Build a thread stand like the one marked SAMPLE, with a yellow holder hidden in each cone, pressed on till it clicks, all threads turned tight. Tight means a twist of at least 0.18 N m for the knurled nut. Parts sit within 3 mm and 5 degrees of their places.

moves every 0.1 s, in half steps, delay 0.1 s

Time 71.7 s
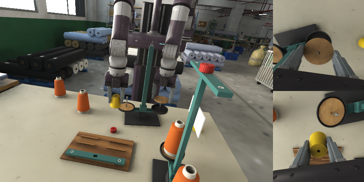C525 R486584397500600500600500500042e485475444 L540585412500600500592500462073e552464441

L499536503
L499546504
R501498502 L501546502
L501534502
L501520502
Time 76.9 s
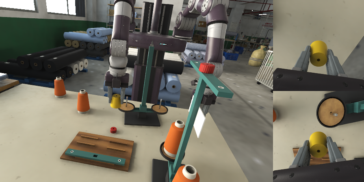C525 R486584397500600500600500500042e485474444 L582594399500600499600500504041e581474433

L413428530503526501500
L411432530503526501500
L408438534503528501500
L405454532501528502500
L403478533500528500500
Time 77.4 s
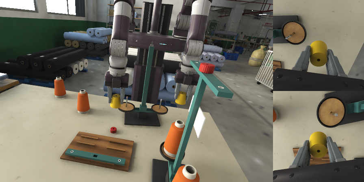C525 R486584397500600500600500500042e485475444 L559576406500600499598500480041e565457440

L415500529502524499500
L436512523503518501500
L462512514501510502500
L485506507
hold
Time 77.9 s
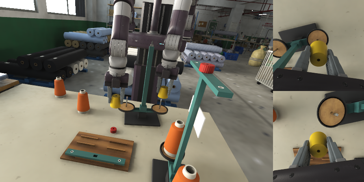C525 R485585397500600500600500500042e485475444 L540575412500600500593500463041e553456444

hold
hold
L499502503
L499504503500502500500
L501506502
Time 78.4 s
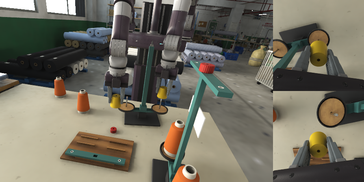C525 R486584397500600500600500500042e485474444 L540575412500600500593500463041e553457444

L501508502
L501508502
L501508502
L501508502
L501508504
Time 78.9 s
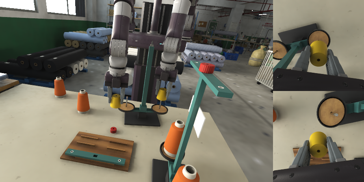C525 R486584397500600500600500500042e485474444 L540578412500600500592500462041e552458443

L501508502
L501508502
hold
hold
hold
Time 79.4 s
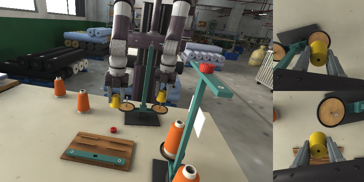C525 R486584397500600500600500500042e485474444 L540580413500600500592500462041e552460443

L501512502501500502500
L503524501499500504500
L503532501
L503532501499500504500
L501532504499500504500
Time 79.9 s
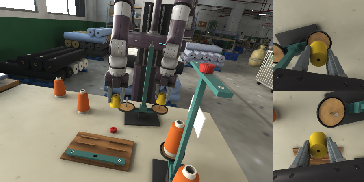C525 R486584397500600500600500500042e485474444 L540585412498600500592502462041e552464441

L501534502
L499530503
L499532503
L499524503
L499518503
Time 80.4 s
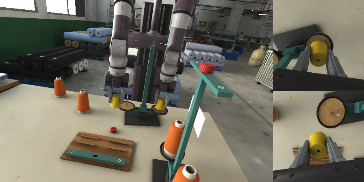C525 R486584397500600500600500500042e485475444 L540592412496600500592504462041e552470439

hold
hold
hold
hold
R504478507500498500500 L499500503499500498500
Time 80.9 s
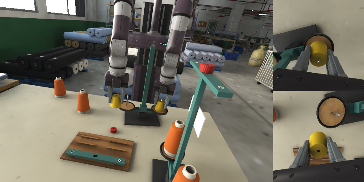C525 R486584397500600500600500500042e485475444 L540594412496600500592504462041e552472439

R511456515500494500500 L499496503501500496500
R520434529500492500500 L499494503501500496500
R530428541502490499500 L499496503499500498519
R542458554502490499500
R549498560501490497500
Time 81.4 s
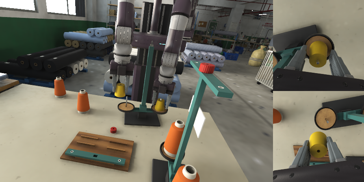C525 R491571404500600499600500507042e488462448 L540593413498600500592501462060e551471439

R538524547501492497500
R521526527502494499500 L500494500
R511516513 L500476500
L503454501500498500500
R499498504 L520434502500494500500
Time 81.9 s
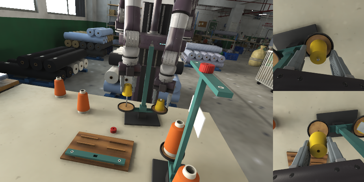C525 R497576412500600501599499512042e493460451 L540590412498600500592502462060e551470439

L542426501500488500500
R501498502 L572442496502480499500
L596466492502472499500
L608482491501470497500
L611486492501468497500
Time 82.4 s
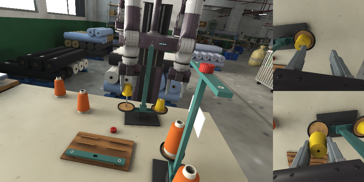C525 R497576412501600501599499512042e493460451 L556576411498600499598502478060e562456442

L611492492501468497500
L611498492501468497500
L609508493499468498500
L608514491499468498500
L604518492501470497500
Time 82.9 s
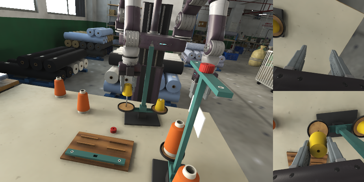C525 R497576412501600501599499512042e493460451 L585576408498600500600502507060e582455440

L596516492501472497500
L574514495499478498500
L550510499499484498500
L525504500
hold
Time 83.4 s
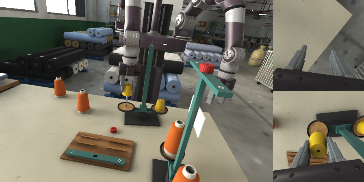C525 R498576412500600501599499512042e493460451 L605580406498600500597501526060e596461440

hold
hold
hold
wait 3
L497496503
hold
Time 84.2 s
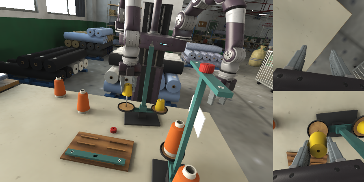C525 R498576412500600501599499512042e493460451 L605580406499600500596501526060e597461440

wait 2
R499500503
R499504503
R499506503
R499506503
R499508503
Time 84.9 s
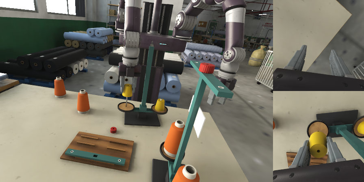C525 R498577412500600501599499512042e493461450 L605580406499600500596501526060e597461440

R499508503
R499508503
R499508504
R499510503
R499508503
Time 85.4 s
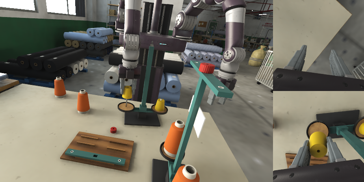C525 R498580412500600501599499512042e493463450 L605580406499600500596501526060e597461440

R499506503
hold
hold
hold
R498510501499500498500
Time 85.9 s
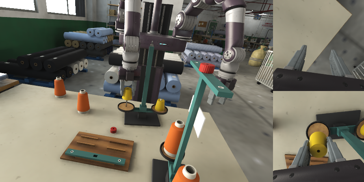C525 R498581412500600501599499512042e493464449 L605580406499600500596501526060e597461440

R496524501499500496500
R496532501499500496500
R497532503499500496500
R499532503499500496500
R499534503501500496500
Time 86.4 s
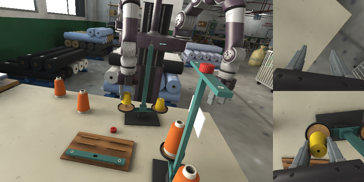C525 R497588412503600500599497512042e492469448 L605580406499600500596501526060e597461440

R501530502
R501534504
R501526504
R501518504
R501510504
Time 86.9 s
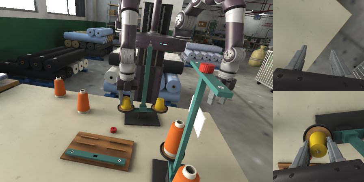C525 R497594412505600501599495512042e491475446 L605580406499600500596501526060e596461440

hold
hold
hold
R501500504499500503500
R501496504499500504500
R503496503499500504500
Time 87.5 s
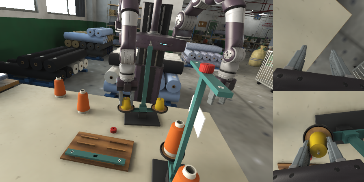C525 R497594412504600500599496512042e491476446 L605580406499600500596501526060e597461440

R501496502499500503518
R501498502 L499498503
hold
hold
R499494503
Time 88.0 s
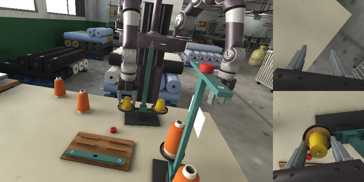C525 R498594412502600500599498512060e493475446 L605580406499600500596501526060e597461440

R499476503
R495454504
R480436510502504499500
R462432518502512499500
R434454531500520500500
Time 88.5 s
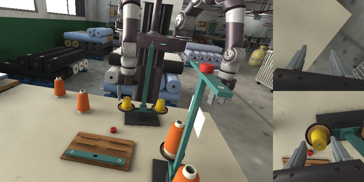C525 R496586413502600500599498511060e491467448 L605580406499600500596501526060e597461440

R410484541500526500500
R399498545502530499500
R399500545503530501500
R399500545503530501500
R400502549503530501518
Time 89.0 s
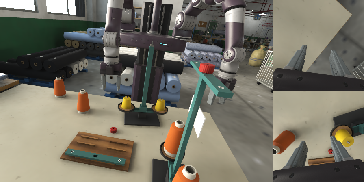C525 R475580422503600499599497488060e477459453 L605580406499600500596501526060e597461440

R399500547501530502500
R401500546501530502500
R399500547501532502500
R399500547501532502500
R399500547503530501500
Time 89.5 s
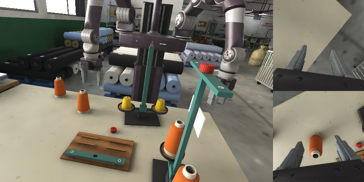C525 R449580433502600499592497461078e458458459 L605580406499600500596501526060e597461440

R399500547503530501500
R401500546501530502500
R402500548501530502500
R400500549503530501500
R399500547503530503500
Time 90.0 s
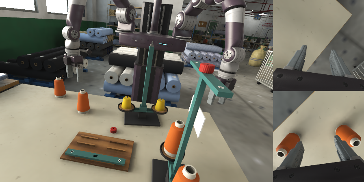C525 R423580445503600499578497438078e441459468 L605580406499600500596501526060e597461440

R405500545501530504500
R412500541501528502500
R433500532501520502500
R455500523501514502500
R477498514
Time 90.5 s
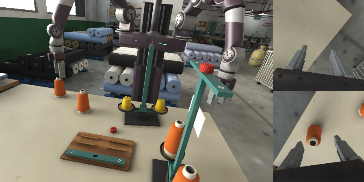C525 R400581455502600499561498421078e428463477 L605580406499600500596501526060e597461440

hold
hold
hold
hold
hold
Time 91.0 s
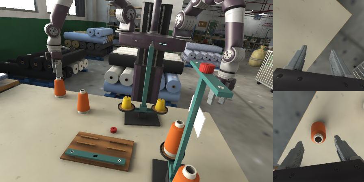C525 R397581456501600500559499419078e427464478 L605580406499600500596501526060e597461440

R503498501
hold
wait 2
R501516504501502502500
R503534503
R503548503
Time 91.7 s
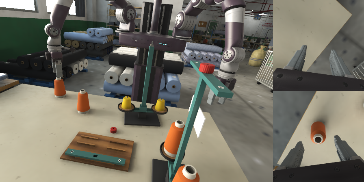C525 R397582456501600500558499419078e427465478 L605580406499600500596501526060e597461440

R501550502
R501548502
R501538502
R501526502
R501516502
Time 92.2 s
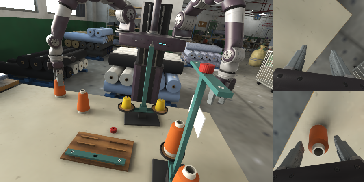C525 R397594456501600500558500419078e424476476 L605580406499600500596501526060e597461440

R503508501
hold
R501498502
hold
R501498502500500500460
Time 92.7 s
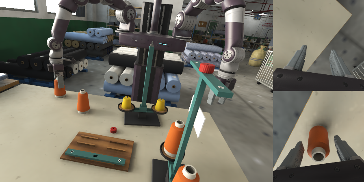C525 R397597456500600500558500419078e424478476 L605580406499600500596501526060e597461440

R501498502500500500460
R501498502500500500460
R501498502500500500490
R501484502500500500490
R501462502500500500490
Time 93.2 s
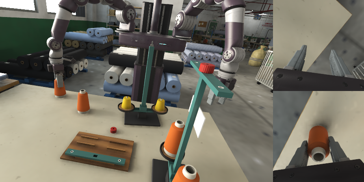C525 R397597457501600500558500419051e424478476 L605580406499600500596501526060e597461440

R516440497501496502500
R543428490500488500500
R569432480500480500500
R588446474502474499500
R600458472501472497500
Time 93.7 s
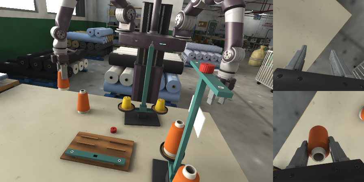C525 R407582453499600500566501425051e431464475 L605580406499600500596501526060e597461440

R604460469501472497500
R604460469499470498500
R602460472499470498500
R605460473501470497500
R602460472501472497500
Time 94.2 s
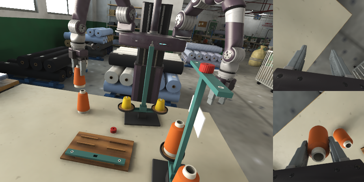C525 R433571446499600501583501445051e448451469 L605580406499600500596501526060e596461440

R602462470499472498500
R602462470499470498500
R602462472499470498500
R604462469501470497500
R602468463501470497500
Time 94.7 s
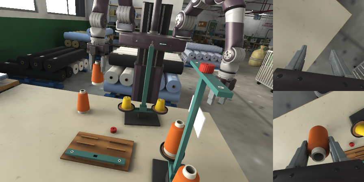C525 R460562437499600501595501468051e467442467 L605580406499600500596501526060e596461440

R602476457499468498500
R597488448499468496500
R592498439499470498500
R586508435499470498500
R580514435499472498500
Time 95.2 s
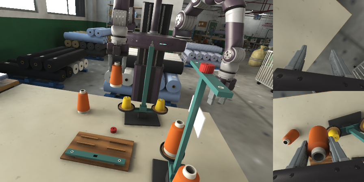C525 R485558424499600501600501496051e484442463 L605580406499600500596501526060e596461440

R566514443499476498500
R547512458499482498500
R528506474497490499500
R512502490497496499500
hold
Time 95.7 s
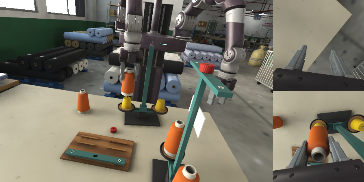C525 R498562412499600501599501512051e492450456 L605580406499600500596501526060e596461440

hold
hold
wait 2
R497498503
hold
hold
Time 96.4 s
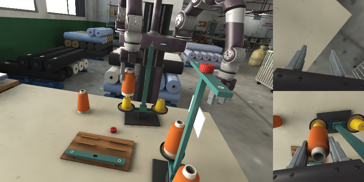C525 R498562412500600501599500512051e492450456 L605580406499600500596501526060e597461440

hold
R499512503
R499530503
R499544503500498500500
R497548503
R499550503
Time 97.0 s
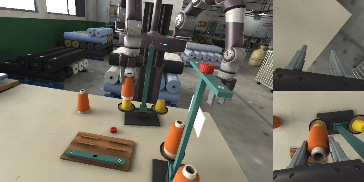C525 R498568412499600501599500512051e493454454 L605580406499600500596501526060e597461440

R499548504
R499536503499500498500
R495522504499500496500
R494512502498500494500
R494510502
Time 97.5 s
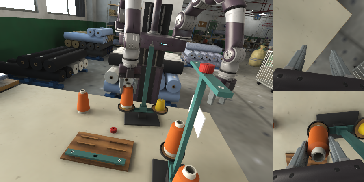C525 R498579412501600501599499513051e493462450 L605580406499600500596501526060e597461440

R496506501
R499502503499500498517
hold
hold
hold
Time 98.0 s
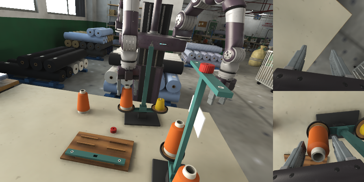C525 R497581412503600501599497513068e491464449 L605580406499600500596501526060e597461440

R499494503
R499476503
R497454503500502500500
R487430504500504500500
R473418507500508500500
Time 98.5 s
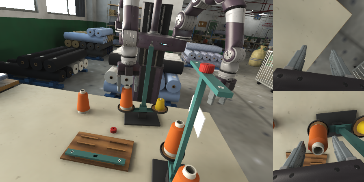C525 R497574412503600501599497512068e491460451 L605580406499600500596501526060e597461440

R444428509503514501500
R416454514503522501500
R402488516501526502500
R399516518501528502500
R400534517501528502500
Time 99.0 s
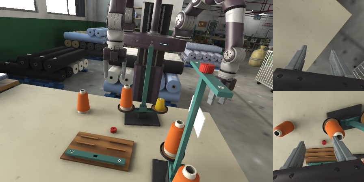C525 R479563415503600500600497495068e482449457 L605580406499600500596501526060e597461440

R402542516501526502510
R405546518501526502500
R405546518501526502500
R409544516501526504500
R417538516499522504500
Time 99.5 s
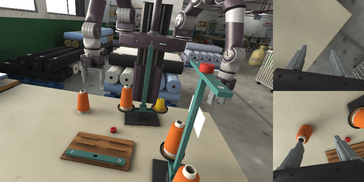C525 R454574419502600501596498471078e466457455 L605580406499600500596501526060e597461440

R435530512499518503500
R455520510499512503500
R477510507501506502500
R492502502
hold
